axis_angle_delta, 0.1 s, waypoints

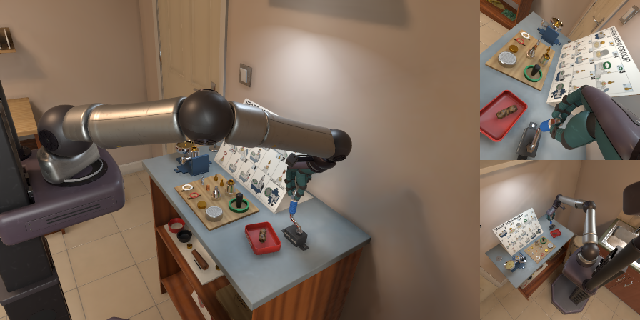R 591 -231 157, -1 -4 -100, 23 97 -5, 12, tips 16 33 124, 24 59 125, 6 60 125, -10 42 58, -22 41 52. Base. Camera -29 -757 713, 53 69 -49, 81 -58 6

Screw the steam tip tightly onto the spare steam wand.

position: 0.1 0.1 -0.1; rotation: -0.01 0.01 -1.00 48.8; gripper: 0.0; thumb: -0.1 0.6 -0.2; index: -0.1 -0.2 0.0; middle: 0.1 -0.5 -0.2; ring: 0.0 0.0 0.1; little: 0.0 0.0 0.0
base: 0.0 0.0 0.0
